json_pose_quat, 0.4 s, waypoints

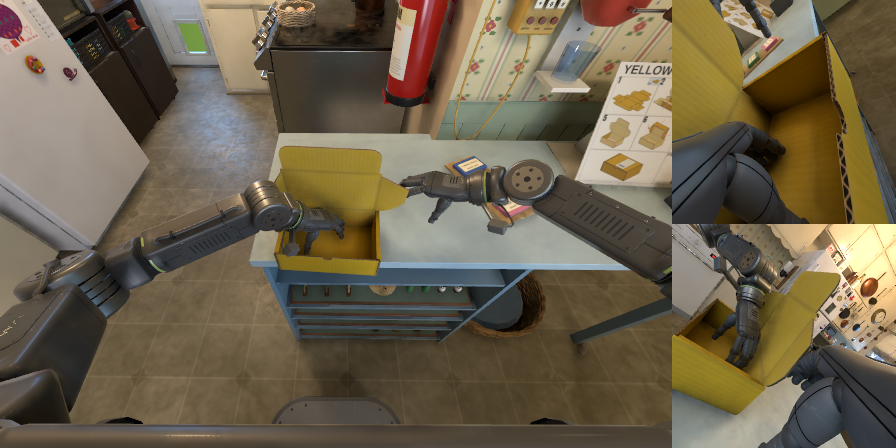R 518 -168 908, 16 37 -91, 35 84 41, 81, tips 13 -9 104, 17 87 105, 3 87 105, -10 87 103, -23 86 87. L 492 29 814, 1 -2 -100, -48 88 -2, 78, tips 12 6 104, 18 -84 105, 3 -84 105, -10 -86 102, -23 -84 88. Base. Head 0 52. Camera 144 0 1344, 60 0 -80, 0 -100 0
{"right": {"position": [0.518, -0.168, 0.908], "rotation": [0.045, 0.192, 0.959, 0.202], "gripper": 0.081, "thumb": [0.013, -0.009, 0.104], "index": [0.017, 0.087, 0.105], "middle": [0.003, 0.087, 0.105], "ring": [-0.010, 0.087, 0.103], "little": [-0.023, 0.086, 0.087]}, "left": {"position": [0.492, 0.029, 0.814], "rotation": [0.005, -0.245, 0.969, -0.010], "gripper": 0.078, "thumb": [0.012, 0.006, 0.104], "index": [0.018, -0.084, 0.105], "middle": [0.003, -0.084, 0.105], "ring": [-0.010, -0.086, 0.102], "little": [-0.023, -0.084, 0.088]}, "base": [0.000, 0.000, 0.000], "head": [0.002, 0.909]}

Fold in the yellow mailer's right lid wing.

{"right": {"position": [0.482, -0.122, 0.907], "rotation": [0.049, 0.264, 0.948, 0.169], "thumb": [0.013, -0.008, 0.104], "index": [0.017, 0.086, 0.105], "middle": [0.003, 0.086, 0.105], "little": [-0.023, 0.087, 0.086]}, "left": {"position": [0.494, 0.031, 0.806], "rotation": [-0.001, -0.248, 0.969, 0.001], "gripper": 0.079, "thumb": [0.013, 0.006, 0.104], "index": [0.018, -0.085, 0.106], "middle": [0.001, -0.088, 0.106], "little": [-0.025, -0.085, 0.087]}}
